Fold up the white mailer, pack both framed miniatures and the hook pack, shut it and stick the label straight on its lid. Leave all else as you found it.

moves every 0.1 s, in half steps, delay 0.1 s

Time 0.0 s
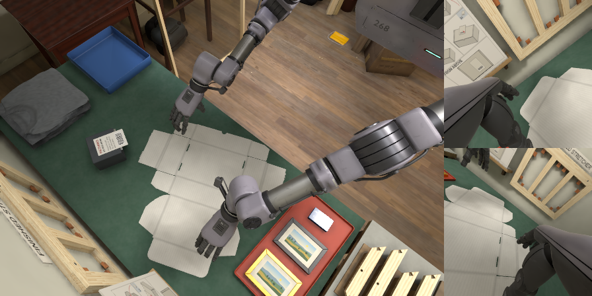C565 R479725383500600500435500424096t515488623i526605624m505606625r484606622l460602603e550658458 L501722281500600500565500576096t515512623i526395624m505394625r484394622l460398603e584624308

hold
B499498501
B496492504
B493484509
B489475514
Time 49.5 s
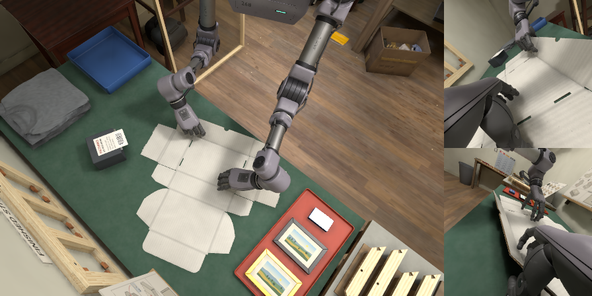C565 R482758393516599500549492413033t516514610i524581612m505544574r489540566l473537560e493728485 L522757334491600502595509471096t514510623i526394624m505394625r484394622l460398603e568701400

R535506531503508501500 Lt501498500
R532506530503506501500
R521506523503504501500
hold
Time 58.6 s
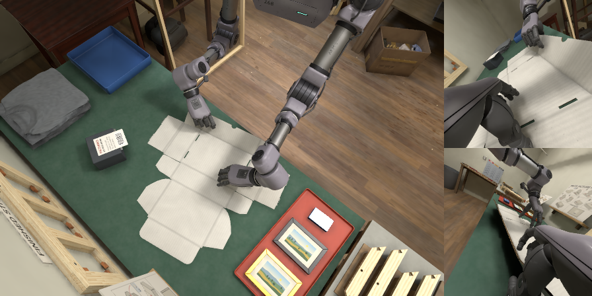C565 R494756398520595476540469414032t515514611i524578612m505544574r489540566l473537560e513728500 L522755338496600501593504463096t515513623i526394624m505394625r484394622l460398603e576701399

R535482488465514494500 L499522519497514490500
R535482488466514496500i500501500 L500530509
R517470482467512493500 L502526504
R495456473470508491500
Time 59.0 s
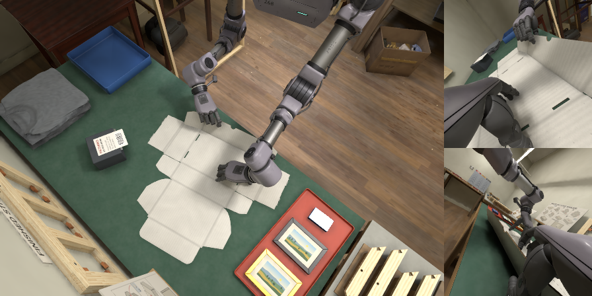C565 R500752395520586454532450420032t515514611i524578612m505544574r489540566l473537560e521727506 L522758341500600499590499455096t515513623i526394624m505394624r484394622l460398603e574700399

R472450460476502493500
R466456448481498494500 L500522504m500501503
R463474436492492498500
R465494430500486500500t500501500 Lm500500503
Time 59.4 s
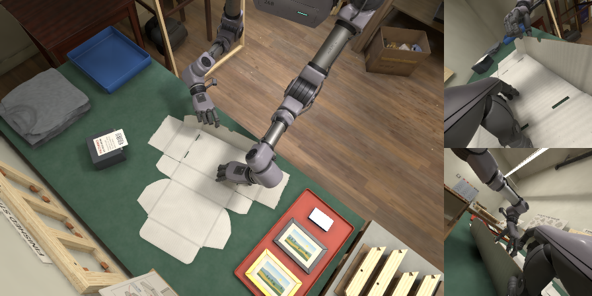C565 R496742385524575438527434430033t515513611i524579612m505544574r489540566l473537560e511728500 L522758340498600500589502455096t515513623i526394624m505393624r484394622l460398603e575700399

R467516429511484503500 L503522505t500499500
R472538435518484508500 Lm500501503
R482556446527486513500 Lm500501503
R490558460531492515500t498500501 Lm500503503
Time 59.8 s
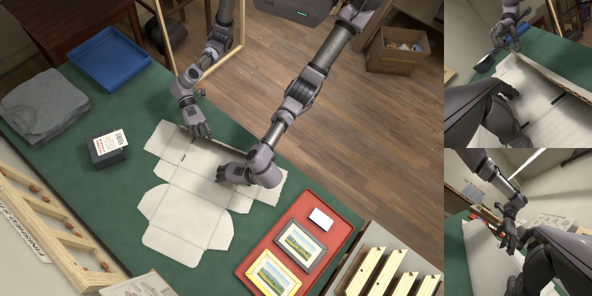C565 R490747371527581448537441428032t517514610i524579612m505544574r489540566l473537560e503727481 L521758340497600499590502456096t515512623i526394624m505391625r484394622l460398603e575700399

R499526494520500512500
R509484529501506502500t495498503 Lm500503502
R509466568494512497500t494497503
R502470594494516497500t496496502 Lm500506502
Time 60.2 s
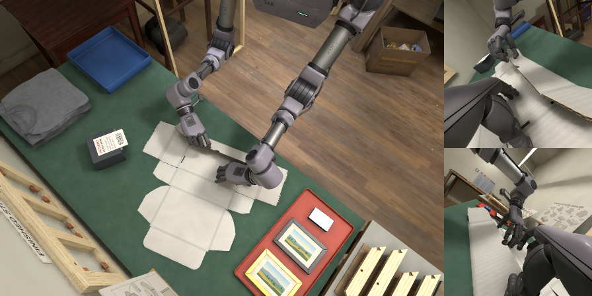C565 R489747371522587456539451422031t516515610i524579612m505544574r489540566l473537560e507727483 L522758339497600499590502456096t515512623i526394624m505390625r484394622l460398603e575700399

R497488606499516498500
R489508603504514500500t499498501 Lm500506502
R467522590509508500500t502500499 Lm500506502
R442532570513500495500t503501499 Lm500507502
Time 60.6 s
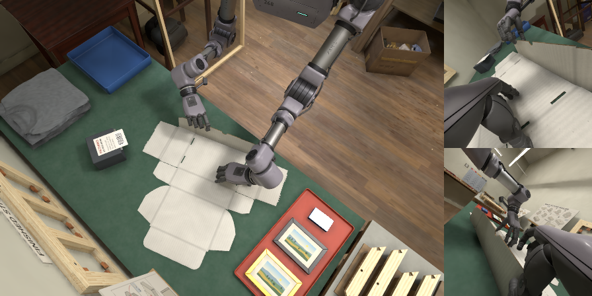C565 R487746391517588455530452418034t513512612i524579612m505544574r489540566l473537560e504727505 L521758339497600499590502457096t515513622i526394624m505391625r484394622l460398603e575700399

R446526543512496496500 Lt500499500
R473512521 Lm500508503
R500506509502498499500 Lt500501500
R505504504 Lt500501500
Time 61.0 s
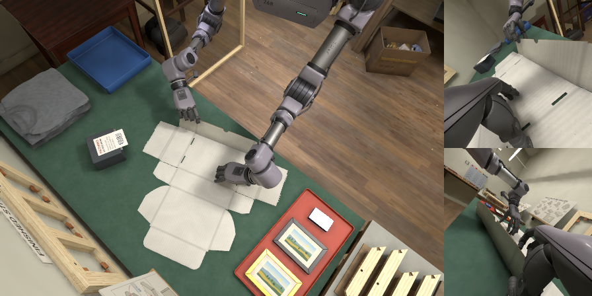C565 R478749398519590460531456416033t515513611i524579612m505544574r489540566l473537560e492724511 L521758339497600499590502456096t515512622i526394624m505393625r484394622l460398603e575700399

R500504504502500499500m500500501 Lt500500501
Lm500508502
hold
R499504503
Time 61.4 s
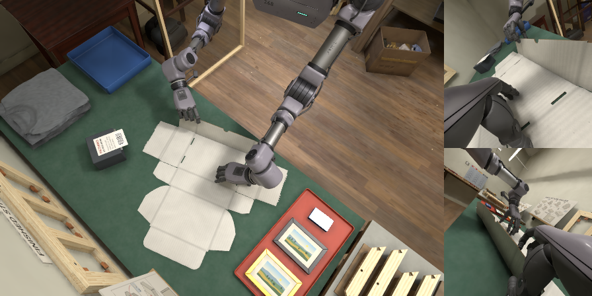C565 R478750398520590461530456415033t515513611i524579612m505544573r489540566l473537560e492724511 L521758339497600499590502457096t515513623i526394624m505392625r484394622l460398603e575700399

R483502484502492499500m500500502 Lm500509502
R462498463504482498500
R459488440505478497500
R477484431507480496500
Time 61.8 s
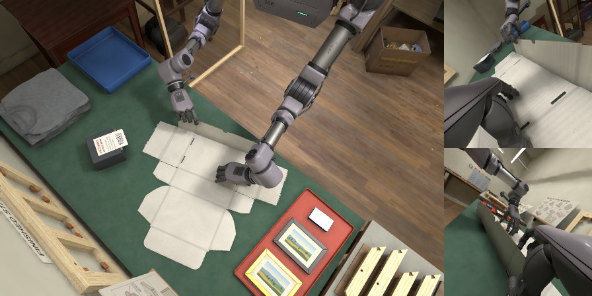C565 R474748392523590463537457418033t515513611i524579612m505544573r489540566l473537560e484723500 L521758340498600499590502456096t515513623i526394624m505393625r484394622l460398603e575700399

R506478435502476495500m500499502 Lm500509503
R525474446494470494500m500500499 Lt501498501
R540478460489468492500
R549484469486466491500 Lm500509503
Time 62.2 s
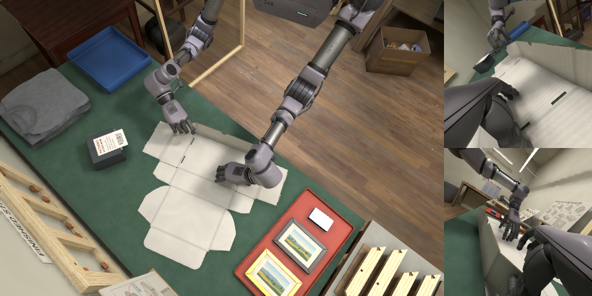C565 R475744380532589468550455426034t515512611i524579612m505543575r489540566l473537560e483722481 L521758340498600499590502456096t515513623i526394624m505393625r484394622l460398603e575700399

R558490481488466490500t500501499
R562494489490466490500 Lm500509503
R567502503492468489500t500502499
R570512517492466489500
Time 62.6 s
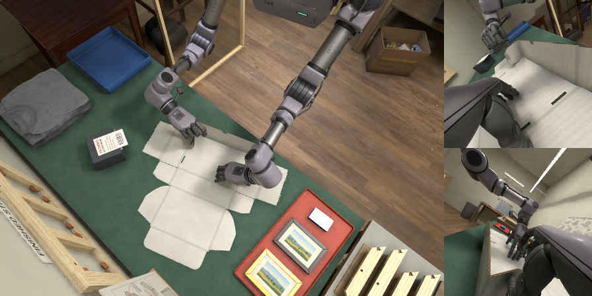C565 R488741376546584470563446444033t515513611i524579612m505544574r489540566l473537560e486721472 L521758340498600499590502456096t515512623i526394624m505393625r484394622l460398603e575700399

R568522534493470490500 Lt500498500
R558526541495476491500 Lm500510503
R519502515497496499500
R473472476499516507500t501500501
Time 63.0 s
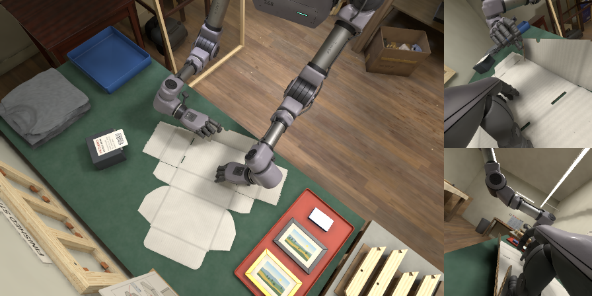C565 R501745382556579476568439459032t515514610i524579612m505544574r489540566l473537560e491723473 L521758340497600499590502456096t515511623i526394624m505393625r484394622l460398603e575700399

R436452461500526513500t501499501 Lt499500500
R422450473502530517500 Lm500511503
R419454498505528518500
R419460509508526519500
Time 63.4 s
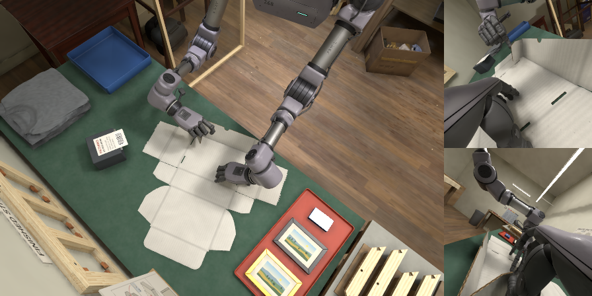C565 R489737375545583468566445449033t516514611i524579612m505544574r489540566l473537560e486721472 L521758340497600499590502456096t515512623i526394624m505393625r484394622l460398603e575700399

R420484495511522517500 Lt500499500
R421508467512520514500
R427526448511516512500 Lt500498500
R430534440511516512500 Lt501498501
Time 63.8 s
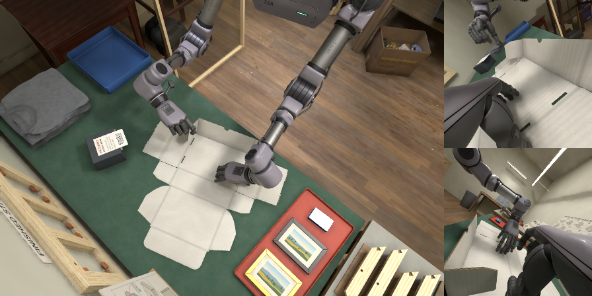C565 R469733370528591468561458433033t516514611i524579612m505544574r489540566l473537560e477716467 L521758340497600499590502456096t515511623i526394624m505394625r484394622l460398603e575700399

R434538440509516513500 Lt501498501
R435542437509516513500 Lt501497501
R439552442508516516500
R448560444507516517500
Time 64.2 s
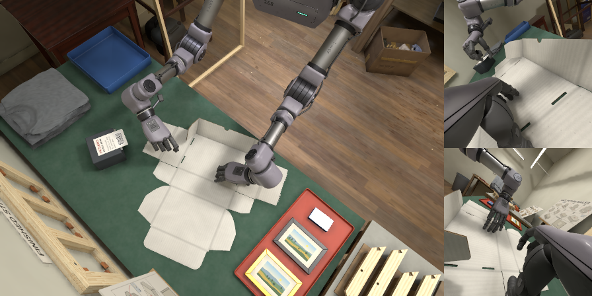C565 R455741357517594472557467424033t516514611i524579612m505544574r489540566l473537560e475708452 L521758340497600499590502456096t515509623i526394624m505393625r484394622l460398603e575700399

R454570448504516520500 Lt500499500
R460570451502514521500
R475550470501510515500
R492522489
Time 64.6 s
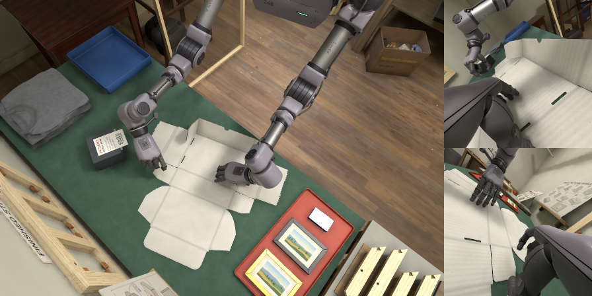C565 R444754346502597474552477418033t516514611i524579612m505544574r489540566l473537560e476699440 L521758340497600499590502456096t515509623i526394624m505393625r484394622l460398603e575700399

Lm500511502
R505506504
hold
hold
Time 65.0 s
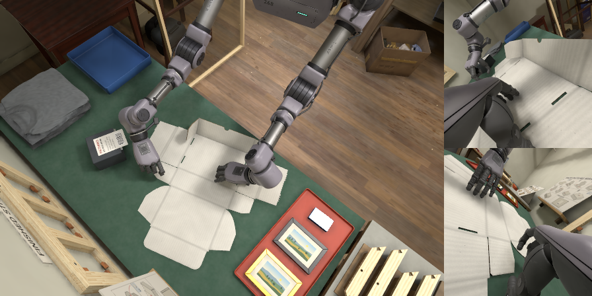C565 R444755345500596474552477417033t516514611i524579612m505544574r489540566l473537560e476699440 L521758340497600499590502456096t515509623i526394624m505394625r484394622l460398603e575700399

hold
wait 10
R502518504499496503500
R504532503497494506500
R504530503
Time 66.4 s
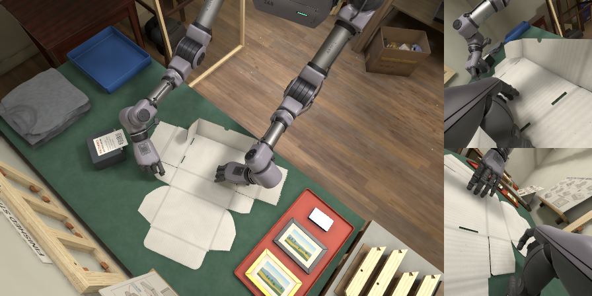C565 R444757345499596473554478419033t516514611i524579612m505544574r489540566l473537560e476698439 L521758340497600499590502456096t515509623i526394624m505394625r484394622l460398603e575700399

R505516504499498503500 Lm500510503
R510508502 Lt501499500
R520506499t499500500
R525506496
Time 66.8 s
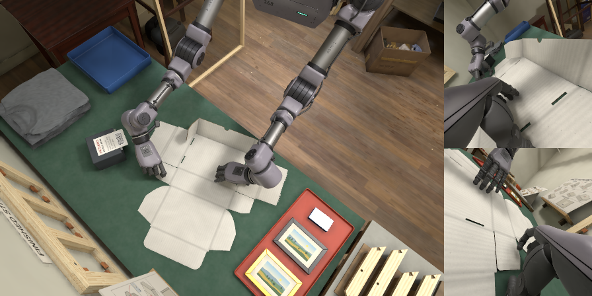C565 R444760344497596472555478419033t515514611i524579612m505544574r489540566l473537560e477698438 L521758340497600499590502456096t516509623i526394624m505394625r484394622l460398603e575700399

R523504497498500496500
R513500502488500490500
R506496506474500482500t501500500
R503492510468500478500t502500500 Lt500499500
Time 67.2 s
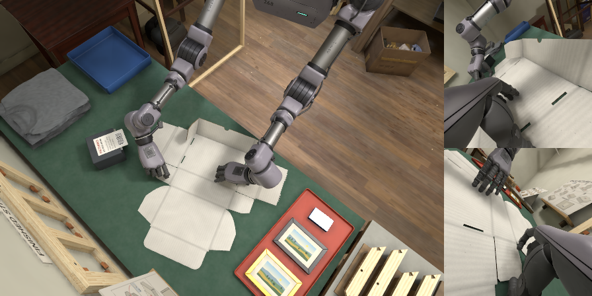C565 R447759343500595469555474420033t514513611i524579612m505544574r489540566l473537560e477699439 L521758340497600499590502456096t516509623i526394624m505394625r484394622l460398603e575700399

R503490510467500477500t502501500
R503486510467500477500 Lm500509502
R504482507467500477500t503502500
R507474505474500482500
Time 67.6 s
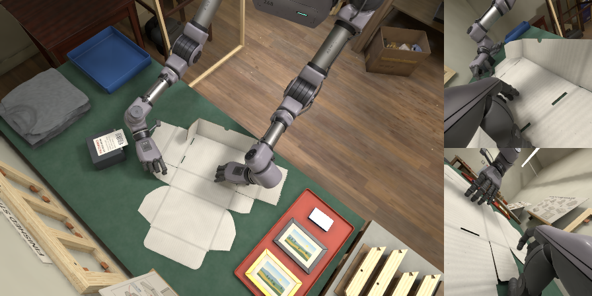C565 R447756344515583447548447430034t514512611i524579612m505544574r489540566l473537560e470700446 L521758340497600499590502456096t516509623i526394624m505394625r484394622l460398603e575700399

R512468501482500487500
R520464499488500490500t503503499
R527462495492500493500 Lm500507503
R542456489 Lt499499500
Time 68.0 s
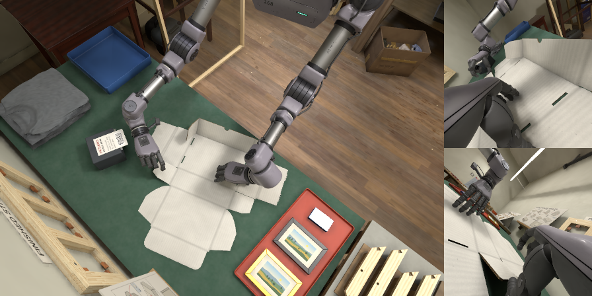C565 R448748343521575438544436437033t515513611i524579612m505544574r489540566l473537560e470704450 L521758340497600499590502456096t516509623i526394624m505395625r484394622l460398603e575700399

R559458480501500497500
R574472469508498498500
R579488465513496500500 Lm500506502
R573504468517494502500
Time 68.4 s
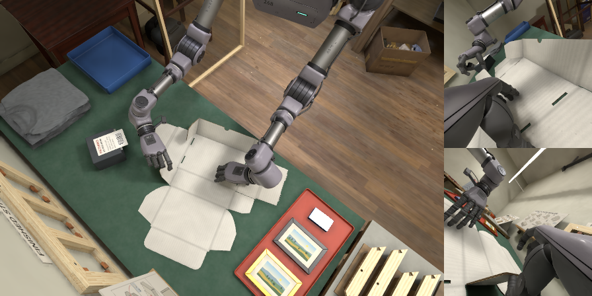C565 R458741340522576439543436436032t517514610i524579612m505544574r489540566l473537560e477708451 L521758340497600499590502456096t515508623i526394624m505394626r484394622l460398603e575700399

R573520470519492501500
R569538472519494501500t500500501
R560548477517494502500
R552562483515496503500t499500501
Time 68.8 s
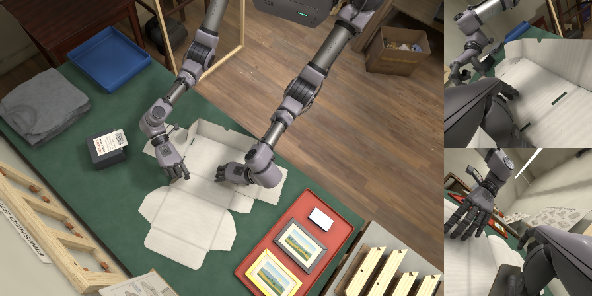C565 R474746332524584451548446430032t517514611i524579612m505544574r489540566l473537560e488705440 L521758340498600499590502456096t515508623i526394624m505394625r484394622l460398603e575700399

R537556489511498503500 Lt501500500
R504506503503502501500
R466448518496502502500
R430434535494504506500
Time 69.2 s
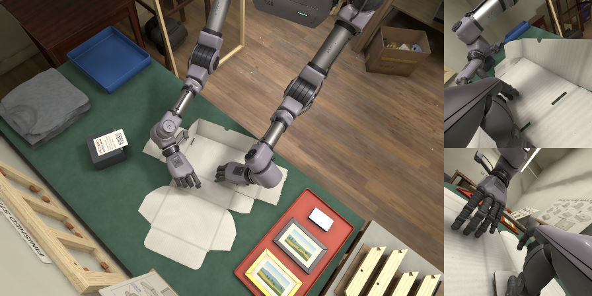C565 R478751331523587456549450428032t516514611i524579612m505544574r489540566l473537560e489704439 L521758340498600499590502456096t515507623i526394624m505393625r484394622l460398603e575700399

R414452543493506508500t499499499
R410482552498504508500
R409498562505498509500
R422512578514490504500
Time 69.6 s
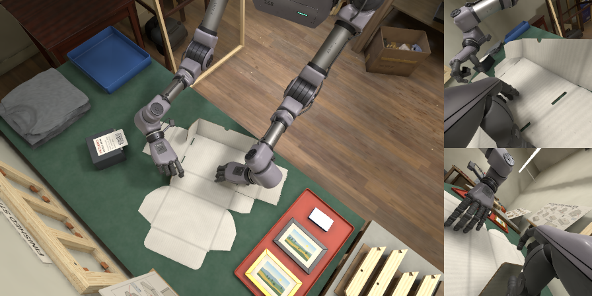C565 R463742337517586452550451429032t515514611i524579612m505544574r489540566l473537560e482706445 L521758340498600499590502456096t515508623i526394624m505394625r484394622l460398603e575700399

R434514589519482501500
R445518597522480499500
R450518597522478502500 Lm500507503
R456528600522476504500
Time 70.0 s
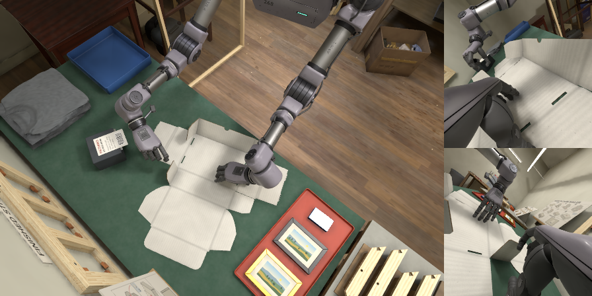C565 R446745357520592467559462429033t515513611i524579612m505544574r489540566l473537560e468704453 L521758340498600499590502456096t516508623i526394624m505394625r484394622l460398603e575700399

R466536602519474506500
R475544602518472508500
R482544594516474509500
R488530563511482508500
